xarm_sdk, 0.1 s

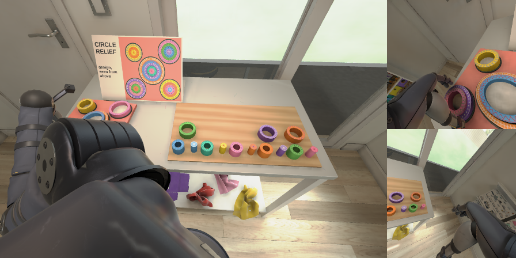R 498 -100 348, 0 0 -100, 100 0 0, 96, tips 15 -12 123, 21 106 124, 4 106 125, -13 107 122, -28 104 102. L -22 737 75, 0 1 -100, 31 -95 -1, 86, tips 15 4 125, 24 -97 126, 6 -97 125, -10 -41 63, -22 -40 57. Base. Head 49 52. Camera 99 57 609, 40 47 -79, 75 -66 0
right.set_servo_cartesian([498.3, -100.5, 347.7, -180.0, 0.0, 90.0])
right.set_gripper_position(850)
right.move_thumb(15.0, -11.9, 123.1)
right.move_index(21.1, 105.6, 124.2)
right.move_middle(4.0, 106.2, 125.3)
right.move_ring(-12.5, 106.7, 121.6)
right.move_little(-28.2, 104.3, 102.2)
left.set_servo_cartesian([-22.4, 736.8, 74.6, -179.6, 0.0, 17.9])
left.set_gripper_position(757)
left.move_thumb(14.5, 3.5, 124.7)
left.move_index(24.1, -96.8, 125.7)
left.move_middle(6.2, -97.2, 125.5)
left.move_ring(-10.4, -41.3, 63.1)
left.move_little(-22.1, -39.7, 57.1)
base.move(0.0, 0.0, 0.0)
head.move(49.0, 51.9)

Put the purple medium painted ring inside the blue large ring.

right.set_servo_cartesian([498.6, -100.6, 347.9, -180.0, 0.0, 90.0])
left.set_servo_cartesian([28.6, 720.9, 78.3, -179.7, -0.1, 12.1])
left.set_gripper_position(753)
left.move_thumb(14.7, 2.9, 124.7)
left.move_index(24.0, -96.5, 125.7)
left.move_middle(6.1, -97.6, 125.5)
left.move_ring(-10.4, -41.2, 64.8)
left.move_little(-21.2, -39.6, 58.2)
base.move(-0.1, 0.1, 0.0)
